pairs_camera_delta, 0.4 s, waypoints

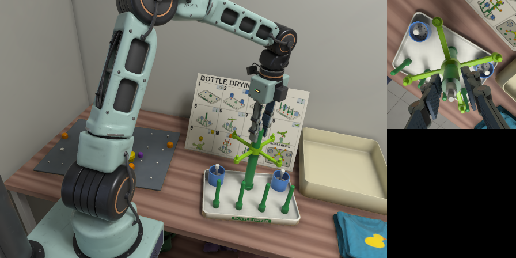R 196 9 892, -5 83 56, 74 -35 57, 34. Base. Camera 747, 5 -82 -57

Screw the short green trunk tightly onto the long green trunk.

position x=+0 y=+1 z=+0 rotation rx=+2.6 ry=-40.8 rz=-27.9 | base forward=+0 left=+0 turn_left=+0.0
